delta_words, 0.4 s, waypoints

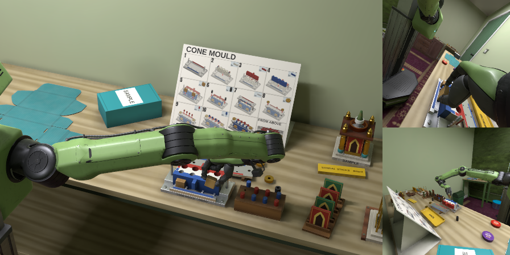R 67 1084 1282, -32 94 10, -88 -33 35, 14, tips 16 26 124, 16 65 125, 7 46 62, -10 43 55. Base. Camera 1180, 0 57 82, 100 -1 0

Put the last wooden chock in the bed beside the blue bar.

R right 1 near 2 tipaway 0 close 13t505538483i506463481m500500500r500500500 B500500514
